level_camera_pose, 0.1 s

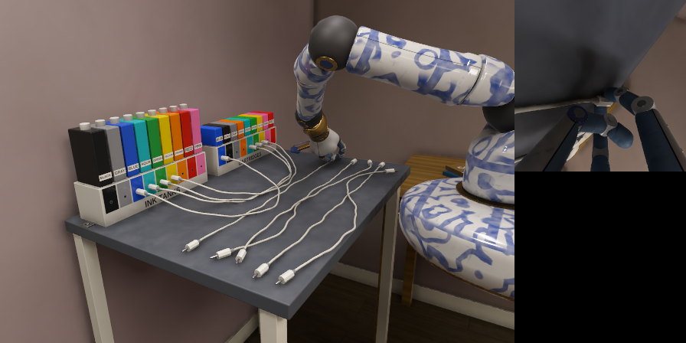R 231 343 1164, 39 68 62, 37 -73 58, 21, tips 0 27 101, 12 7 149, -12 7 148. Base. Camera 352, -1 31 95, 100 4 0
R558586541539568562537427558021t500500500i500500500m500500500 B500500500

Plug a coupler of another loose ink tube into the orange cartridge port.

R557581541536569563534428560005i489494494m511494494
